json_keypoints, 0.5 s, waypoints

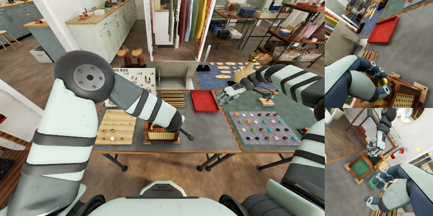R 518 -327 251, -2 17 -98, -13 98 17, 28, tips 13 19 104, 20 60 106, 5 59 105, -9 34 56. L 422 -89 162, 0 1 -100, -91 42 0, 15, tips 13 -25 104, 20 -51 105, 6 -53 105, -8 -36 47. Base. Head 0 50. Camera 132 -3 680, 64 0 -77, 0 -100 0
{"right": {"points": [520.9, -347.5, 369.4, 521.1, -350.3, 247.1, 515.1, -303.5, 255.3], "thumb": [12.6, 19.1, 104.4], "index": [19.8, 59.7, 105.6], "middle": [5.1, 59.5, 105.1], "ring": [-8.6, 33.9, 55.5]}, "left": {"points": [422.7, -89.6, 282.4, 406.7, -81.6, 162.5, 438.2, -96.2, 162.4], "thumb": [13.0, -25.0, 104.2], "index": [19.8, -51.2, 105.1], "middle": [5.8, -53.4, 105.1], "ring": [-8.3, -35.8, 47.4]}, "base": [0.0, 0.0, 0.000], "head": [-0.001, 0.879]}

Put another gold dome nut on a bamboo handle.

{"right": {"points": [520.8, -347.4, 369.4, 520.9, -350.2, 247.1, 515.0, -303.5, 255.4], "thumb": [12.7, 19.0, 104.4], "index": [19.8, 59.5, 104.7], "middle": [5.0, 59.7, 105.2], "ring": [-7.8, 33.9, 55.7]}, "left": {"points": [423.1, -90.8, 273.5, 413.8, -85.9, 153.6, 432.0, -94.3, 153.5], "thumb": [13.1, -33.2, 101.9], "index": [19.2, -47.5, 104.2], "middle": [5.1, -48.8, 104.0], "ring": [-8.2, -35.8, 47.3]}, "base": [0.2, 0.0, 0.000], "head": [0.001, 0.879]}
